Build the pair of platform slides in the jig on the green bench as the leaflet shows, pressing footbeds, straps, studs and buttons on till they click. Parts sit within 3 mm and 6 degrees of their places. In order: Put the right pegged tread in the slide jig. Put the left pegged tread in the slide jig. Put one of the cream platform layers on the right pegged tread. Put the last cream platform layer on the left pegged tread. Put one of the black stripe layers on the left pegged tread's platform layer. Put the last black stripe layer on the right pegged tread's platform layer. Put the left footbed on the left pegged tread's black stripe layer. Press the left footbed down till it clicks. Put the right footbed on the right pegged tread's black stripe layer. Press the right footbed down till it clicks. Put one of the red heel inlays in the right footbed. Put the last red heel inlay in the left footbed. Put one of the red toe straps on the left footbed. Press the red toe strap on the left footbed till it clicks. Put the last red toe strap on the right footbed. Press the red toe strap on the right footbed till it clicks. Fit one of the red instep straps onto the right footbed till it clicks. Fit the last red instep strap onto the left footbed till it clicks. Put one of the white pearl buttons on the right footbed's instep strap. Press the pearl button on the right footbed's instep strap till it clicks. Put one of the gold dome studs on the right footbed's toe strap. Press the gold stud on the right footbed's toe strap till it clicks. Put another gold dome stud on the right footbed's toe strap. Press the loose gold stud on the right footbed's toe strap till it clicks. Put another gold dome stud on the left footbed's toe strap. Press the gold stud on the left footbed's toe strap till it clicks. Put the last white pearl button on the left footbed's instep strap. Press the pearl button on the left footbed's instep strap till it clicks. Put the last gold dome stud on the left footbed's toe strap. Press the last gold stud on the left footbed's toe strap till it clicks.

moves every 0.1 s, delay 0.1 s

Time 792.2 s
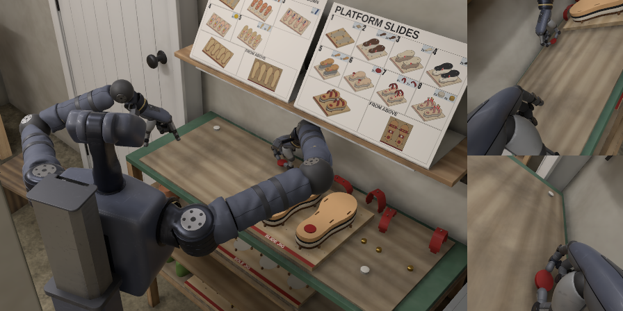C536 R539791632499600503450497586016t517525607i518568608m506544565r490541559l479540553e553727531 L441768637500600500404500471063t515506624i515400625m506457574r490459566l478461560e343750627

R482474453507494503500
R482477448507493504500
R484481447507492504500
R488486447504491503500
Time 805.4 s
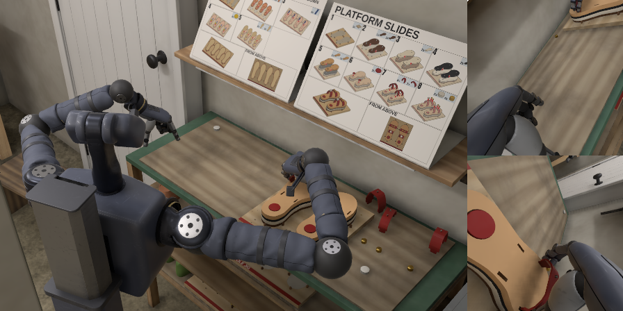C536 R551776590536587534430500572083t514495624i524592625m506593625r490543556l478542551e555744480 L441768636500600500404500471063t515506624i515400625m506457574r490459566l478461560e343750627

R501494500500501500500
R501491500
R500490500500500500500
R499492500
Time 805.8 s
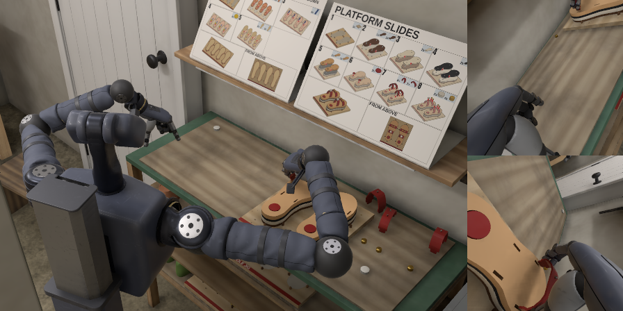C536 R551773590536587534431500572083t516495624i524592625m506593625r490543556l478542551e555743480 L441768636500600500404500471063t515506624i515400625m506457574r490459566l478461560e343750627

hold
R500499500
hold
hold
R500503500
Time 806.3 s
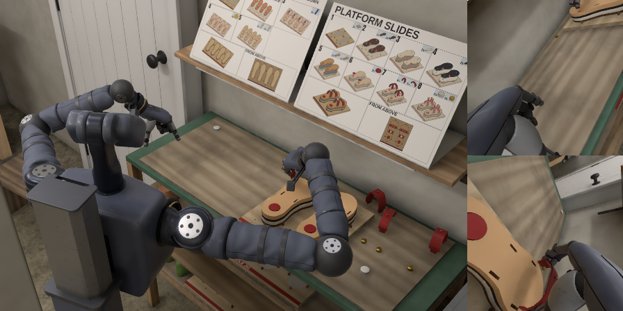C536 R551772590536587534431500572083t516495624i524592625m506593625r490543556l478542551e555743481 L441768636500600500404500471063t515506624i515400625m506457574r490459566l478461560e343750627

R500506500500499500500
R500507499
R500506499
R500505500
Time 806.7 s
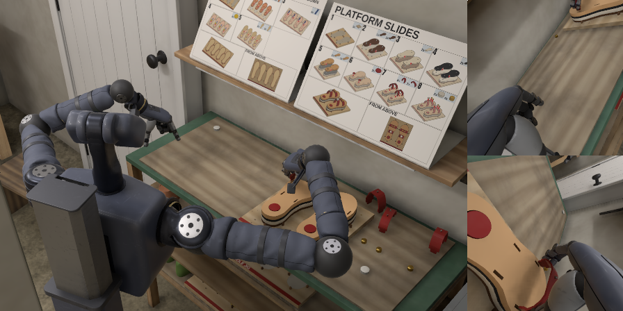C536 R551775590535587534430500572083t516495624i524592625m506593625r490543556l478542551e555744480 L441768636500600500404500471063t515506624i515400625m506457574r490459566l478461560e343750627

R500505500t499512502
R500505500
R500505500
hold
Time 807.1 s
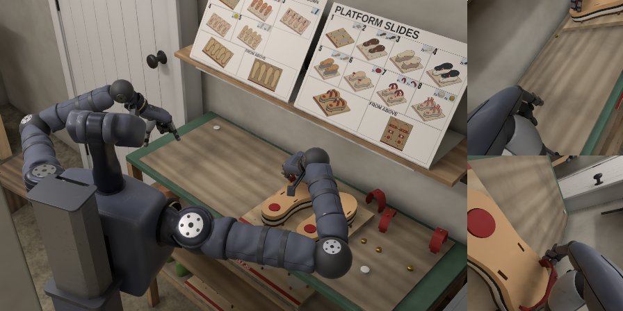C536 R551777590536587534430501572083t515495624i524592625m506593625r490543556l478542551e555744480 L441768636500600500404500471063t515506624i515400625m506457574r490459566l478461560e343750627

hold
R500500500
hold
hold
